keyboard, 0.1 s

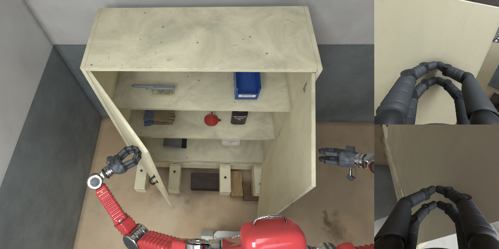R 549 1168 457, -58 68 45, -81 -46 -36, 0, tips 18 -8 146, 18 5 147, -18 6 147, -18 -6 147. L -300 1212 509, 79 -2 61, 61 -14 -78, 0, tips 18 5 144, 18 -4 145, -18 -5 145, -18 4 144. Camera 2656, -4 88 47, 100 5 0

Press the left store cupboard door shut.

L> d19 w15 l1
